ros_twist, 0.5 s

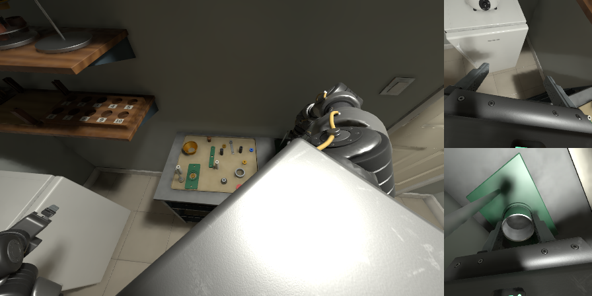R 258 -768 43, 0 0 -100, -41 91 0, 55. L 513 323 338, 69 21 -69, 29 -96 0, 110. Base. Head -41 54. Camera 106 -48 811, 45 -38 -81, -65 -76 0

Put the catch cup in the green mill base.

right_twist: {linear: {x: 0.000, y: 0.000, z: 0.003}, angular: {x: 0.00, y: 0.00, z: 0.00}}
right_gripper: {position: 0.070}
left_twist: {linear: {x: 0.000, y: 0.000, z: 0.000}, angular: {x: 0.00, y: 0.00, z: 0.00}}
left_gripper: {position: 0.110}
cmd_vel: {linear: {x: 0.000, y: 0.000}, angular: {z: 0.000}}
head: {pan: 0.00, tilt: 0.00}
